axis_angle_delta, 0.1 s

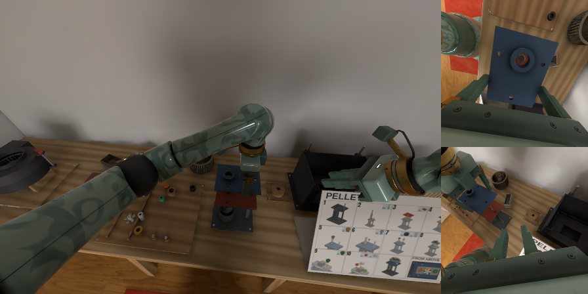R 413 -245 348, 46 45 -76, 70 -71 0, 27. L 457 -35 271, 0 0 -100, 100 0 0, 104. Base. Camera 124 9 698, 73 8 -67, 11 -99 0

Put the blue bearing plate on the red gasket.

right position: 0.0 0.0 0.0
left position: -0.1 0.0 -0.5; rotation: 0.98 -0.10 0.16 0.2; gripper: 9.6
base: 0.0 0.0 0.0
